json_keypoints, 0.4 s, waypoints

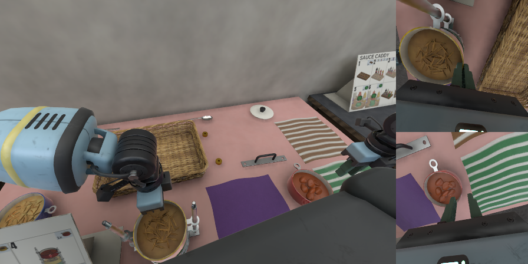R 257 -543 934, 1 0 -100, -21 -98 0, 27. L 350 26 933, -2 -1 -100, 100 -10 -2, 3. Base. Head -18 46. Camera 163 -25 1368, 66 -22 -72, -31 -95 0
{"right": {"points": [256.1, -543.2, 1054.0, 261.8, -520.2, 934.0, 252.0, -566.4, 933.9]}, "left": {"points": [351.7, 26.9, 1053.1, 361.2, 24.6, 932.9, 338.0, 26.8, 933.3]}, "base": [0.0, 0.0, 0.000], "head": [-0.316, 0.800]}

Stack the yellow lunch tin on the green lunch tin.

{"right": {"points": [256.0, -543.2, 1054.0, 261.7, -520.2, 934.0, 251.9, -566.4, 934.0]}, "left": {"points": [352.2, 27.0, 1049.3, 359.3, 25.0, 929.1, 339.4, 26.9, 929.6]}, "base": [0.1, 0.0, 0.000]}
